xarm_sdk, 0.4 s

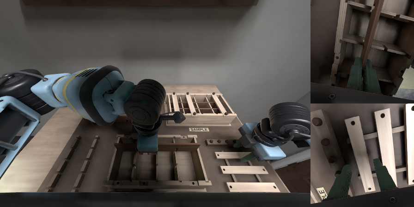R 322 -336 949, 0 0 -100, -100 0 0, 42. L 319 18 1016, 0 0 -100, -100 0 0, 5. Base. Head 0 45. Camera 168 0 1369, 71 0 -71, 0 -100 0
right.set_servo_cartesian([321.8, -335.8, 948.6, 180.0, 0.0, -90.1])
right.set_gripper_position(323)
left.set_servo_cartesian([318.6, 18.0, 1015.9, -179.9, -0.1, -89.8])
left.set_gripper_position(38)
base.move(0.0, 0.0, 0.0)
head.move(0.1, 44.9)

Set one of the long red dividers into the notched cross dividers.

right.set_servo_cartesian([321.9, -335.7, 948.7, 180.0, 0.0, -90.1])
left.set_servo_cartesian([318.6, 18.1, 991.4, -179.8, -0.2, -89.8])
left.set_gripper_position(0)
base.move(0.1, 0.0, 0.0)
head.move(0.2, 44.8)
